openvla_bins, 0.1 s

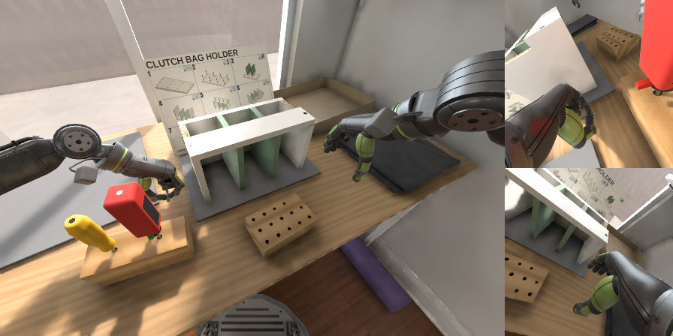R 199 -16 411, 0 68 73, -34 -69 64, 78, tips 15 0 125, 21 93 125, 4 93 125, -13 94 121, -28 95 107. L -219 80 496, 9 81 58, -90 32 -31, 0, tips 18 -36 106, 19 -52 108, 6 -44 68, -10 -41 60, -21 -40 55. Base. Head 0 47. Camera 454, 0 -68 -73

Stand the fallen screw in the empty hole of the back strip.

128 128 128 128 128 128 207 128 128 128 128 128 128 128 128 128 128 128 128 128 128 128 128 120 119 128 128 128 0 128 128 128 128 128 128 128 128 128 128 128 128 128 128 128 128 128 128 128 128
